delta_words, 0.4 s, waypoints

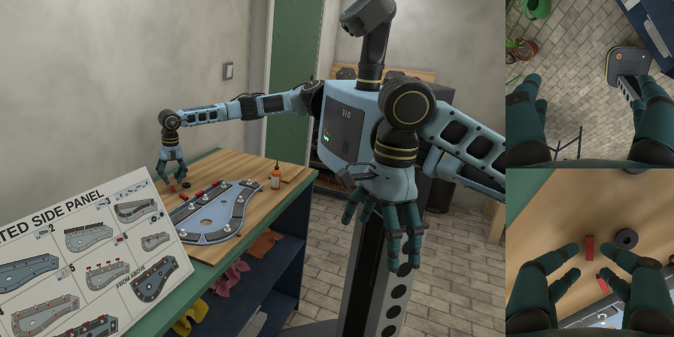R -271 561 1219, 1 100 -1, 92 0 38, 24, tips 19 -20 131, 19 20 131, -19 21 131, -19 -20 131. L 218 320 502, 0 100 0, -29 0 96, 112, tips 19 66 131, 19 -66 131, -19 -66 131, -19 66 131. Base. Camera 1444, 2 38 92, 100 -5 0

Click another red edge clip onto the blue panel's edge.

R left 2 down 19 away 2 tipaway 0 open 1t500500500i500500500m500500500r500500500 L right 0 B500500500
